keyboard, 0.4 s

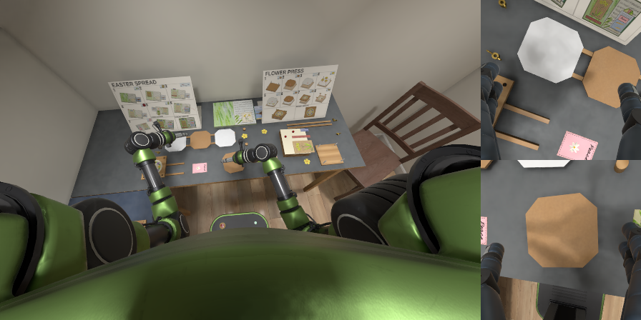R -18 765 354, -24 90 36, 95 15 27, 126, tips 0 -75 146, 12 74 147, -12 74 147. L -353 719 438, -13 88 46, 91 -8 41, 126, tips 0 75 145, 12 -74 147, -12 -74 147. Base. Camera 851, 0 91 41, 100 0 0

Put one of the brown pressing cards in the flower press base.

R> a10 f30 w8 k13 l9
